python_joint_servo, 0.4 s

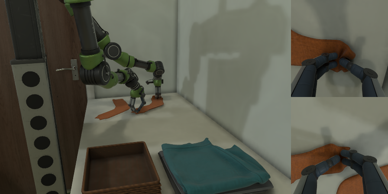R joints -51 5 78 -29 -54 -131, 405 115 15, 0 0 -100, -97 -23 0, 2, tips 0 -7 137, 12 11 142, -12 12 142. L joints 3 28 46 -42 -64 -96, 632 316 15, -1 0 -100, 33 94 0, 3, tips 0 8 138, 12 -13 142, -12 -12 142. Torso joints 722. Base. Camera -12 -1067 469, 35 89 -28, 93 -38 -3
right.servo_j([-0.896, 0.091, 1.369, -0.511, -0.943, -2.278])
right.gripper.move(0.002)
right.move_thumb(0.000, -0.007, 0.137)
right.move_index(0.012, 0.011, 0.142)
right.move_middle(-0.012, 0.012, 0.142)
left.servo_j([0.051, 0.491, 0.795, -0.730, -1.111, -1.681])
left.gripper.move(0.003)
left.move_thumb(0.000, 0.008, 0.138)
left.move_index(0.012, -0.013, 0.142)
left.move_middle(-0.012, -0.012, 0.142)
torso.move(0.722)
base.move(0.000, 0.000, 0.000)

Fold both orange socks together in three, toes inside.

right.servo_j([-0.890, 0.105, 1.343, -0.512, -0.928, -2.277])
right.gripper.move(0.000)
right.move_thumb(0.000, -0.007, 0.141)
right.move_index(0.012, 0.008, 0.143)
right.move_middle(-0.012, 0.009, 0.143)
left.servo_j([0.043, 0.492, 0.786, -0.734, -1.109, -1.667])
left.gripper.move(0.000)
left.move_thumb(0.000, 0.007, 0.141)
left.move_index(0.012, -0.009, 0.143)
left.move_middle(-0.012, -0.007, 0.144)
